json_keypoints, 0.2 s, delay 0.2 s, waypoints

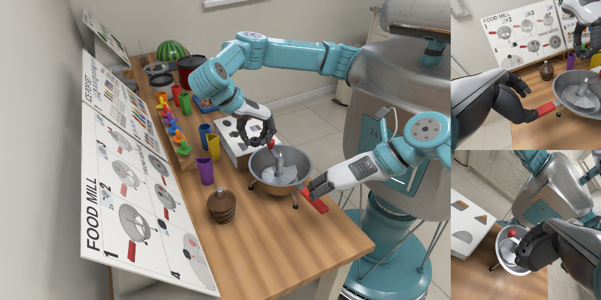R 493 -161 963, 1 0 -100, -96 29 -1, 21, tips 15 27 124, 24 64 125, 6 64 125. L 441 44 940, 0 -45 -89, -100 4 -1, 40, tips 15 -20 124, 24 -74 125, 6 -75 126. Base. Camera 798 333 1404, -31 -71 -63, -89 46 -8
{"right": {"points": [492.5, -161.3, 1083.3, 513.0, -167.3, 963.4, 473.6, -155.5, 963.1], "thumb": [15.5, 27.4, 123.8], "index": [23.7, 63.6, 125.1], "middle": [6.4, 63.6, 125.2]}, "left": {"points": [441.3, 98.5, 1046.6, 410.9, 45.2, 939.3, 470.5, 42.9, 940.1], "thumb": [14.7, -19.7, 123.9], "index": [23.8, -74.1, 125.0], "middle": [6.3, -74.6, 125.5]}, "base": [0.0, 0.0, 0.000]}

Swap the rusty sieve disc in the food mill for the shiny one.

{"right": {"points": [460.3, -140.0, 1083.2, 473.6, -136.2, 963.3, 447.4, -142.6, 963.2], "thumb": [17.1, 45.3, 118.6], "index": [22.2, 54.6, 122.2], "middle": [6.1, 55.5, 121.8]}, "left": {"points": [442.3, 102.5, 1005.7, 411.1, 43.2, 901.8, 471.1, 42.4, 901.5], "thumb": [14.8, -19.4, 123.9], "index": [23.8, -74.2, 125.0], "middle": [6.3, -74.3, 124.9]}}
